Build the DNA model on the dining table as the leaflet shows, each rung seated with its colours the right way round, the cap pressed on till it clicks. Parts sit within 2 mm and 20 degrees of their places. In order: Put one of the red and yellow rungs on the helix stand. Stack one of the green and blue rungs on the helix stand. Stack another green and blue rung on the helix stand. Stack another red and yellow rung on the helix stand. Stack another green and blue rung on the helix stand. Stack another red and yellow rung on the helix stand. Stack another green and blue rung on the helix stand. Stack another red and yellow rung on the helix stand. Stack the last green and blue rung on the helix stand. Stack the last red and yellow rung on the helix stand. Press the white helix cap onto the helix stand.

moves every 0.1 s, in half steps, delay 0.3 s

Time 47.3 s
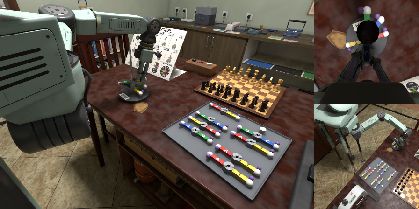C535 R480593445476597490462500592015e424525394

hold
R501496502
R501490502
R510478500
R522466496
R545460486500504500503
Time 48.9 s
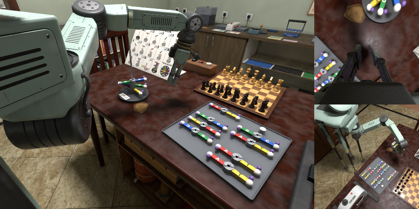C535 R521587425474597501502500600029e448522398

R620520437500548497500
R622522436500548497500
R622520439502548499500
R617520440500548500500
R605518446499542498500
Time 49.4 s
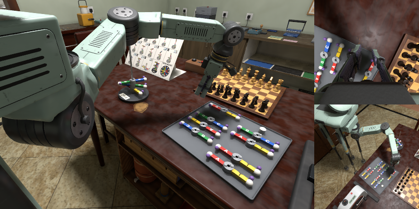C535 R553592409477597511544500590029e474526397

R582514459500532497500
R554508472500522497500
R529504486502514499500
R510502497
hold
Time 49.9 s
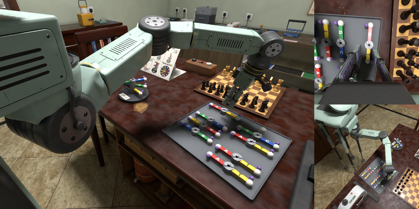C535 R579597395482597518573501568029e498531388

hold
hold
R500512500
R502526499
R502542499
R502548499
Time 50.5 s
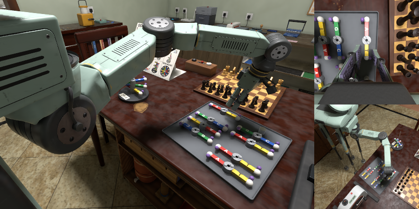C535 R581597394483597519576500565029e501532386

R502544499
R500532500
R500518500
R500510500
hold
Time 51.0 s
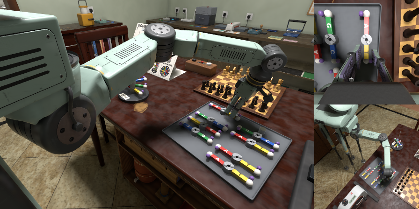C535 R581607394483597519576500565029e502537387

hold
R501500502499498498471
hold
R500500500500500500500
hold
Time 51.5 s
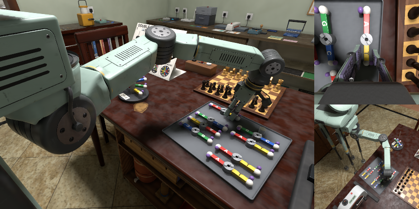C535 R581610394483597519576500565029e502538387

hold
hold
hold
hold
hold
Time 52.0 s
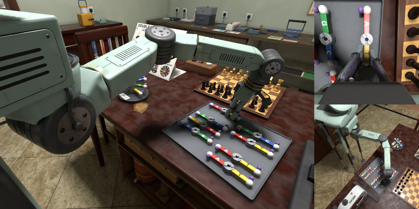C535 R582610394484597519576500565013e502538387

hold
R500492500
R498484501
R494468502500502500500
R488454504500504500500
R468442511500512500500
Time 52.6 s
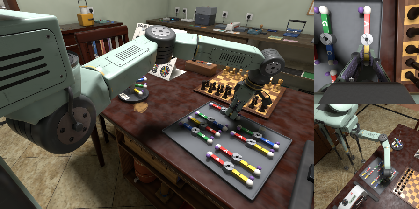C535 R582609394484597519576500565013e502538387

R446436518498520501500
R423434528498528501500
R407434532498534501500
R395434536500538500500
R392434536500540500500
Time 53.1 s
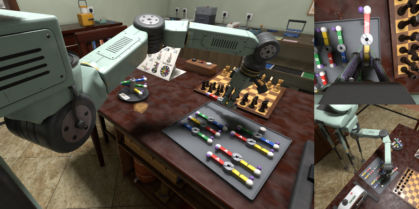C535 R574595397486597521582500557013e494530390

R394436535500538503500
R395436536500538503500
R393434538500540503500
R390434537498540501500
R394436535498540501500
